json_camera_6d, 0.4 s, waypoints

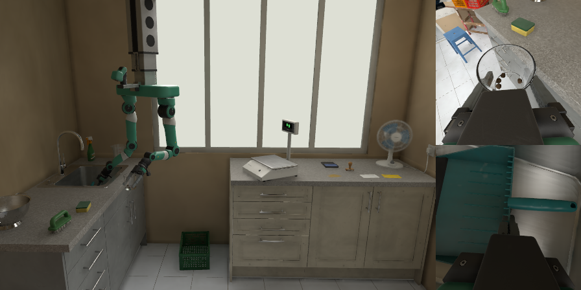R -996 370 2560, -53 84 10, -18 -23 96, 3. L -579 259 2051, -45 74 -51, -83 -13 54, 74. Base. Camera 1729, 0 -97 -24
{"right": {"position": [-0.996, 0.370, 2.560], "rotation": [-0.827, -0.489, -0.276, -0.182, -0.232, 0.956], "gripper": 0.003}, "left": {"position": [-0.579, 0.259, 2.051], "rotation": [-0.334, -0.663, -0.670, -0.830, -0.129, 0.542], "gripper": 0.074}, "base": [0.000, 0.000, 0.000]}

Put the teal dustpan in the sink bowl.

{"right": {"position": [-0.995, 0.372, 2.560], "rotation": [-0.831, -0.484, -0.274, -0.181, -0.232, 0.956], "gripper": 0.030}, "left": {"position": [-0.579, 0.258, 2.051], "rotation": [-0.334, -0.663, -0.670, -0.830, -0.129, 0.542], "gripper": 0.064}, "base": [0.000, 0.000, 0.000]}
